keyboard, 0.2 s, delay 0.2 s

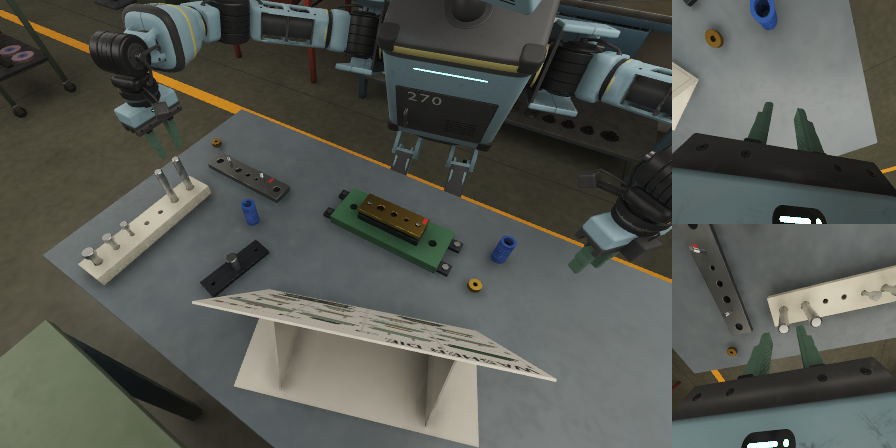R -386 490 602, 0 100 -1, -54 0 -84, 34. L 432 519 308, -1 100 0, 97 1 26, 31. Base. Camera 650, -1 79 61, 100 2 0

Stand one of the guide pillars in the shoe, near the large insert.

R> a1 f15 w1
